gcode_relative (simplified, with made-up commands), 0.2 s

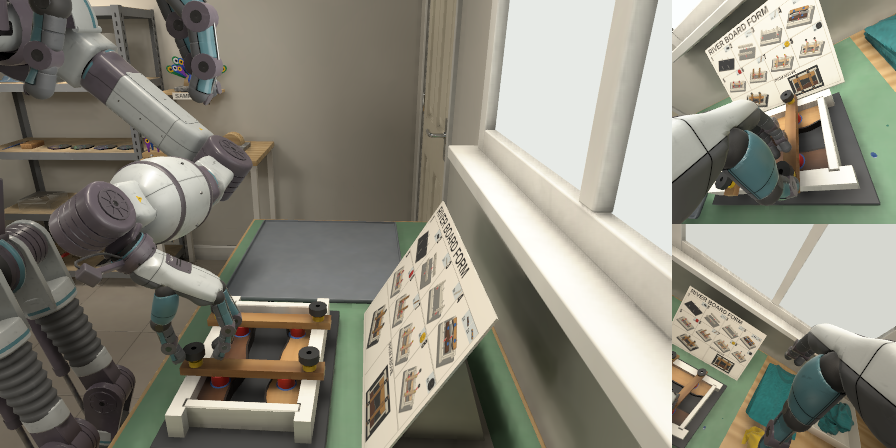R 497 -463 532, 0 0 -100, 100 0 0, 119, tips 21 -14 152, 30 130 154, 6 130 155. L 447 -257 110, -1 0 -100, -94 -35 1, 40, tips 24 -28 153, 34 -88 154, 9 -88 155. Base. Camera 699 -873 561, -5 93 -36, 100 5 -1

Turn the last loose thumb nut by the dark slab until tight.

T2 G91 G1 X7.4 Y27.1 Z0.5 A0.0 B0.0 C0.0 S42.4
T2 M100 (thumb) -1.6 1.9 -0.1
M100 (base) -0.3 0.1 0.0
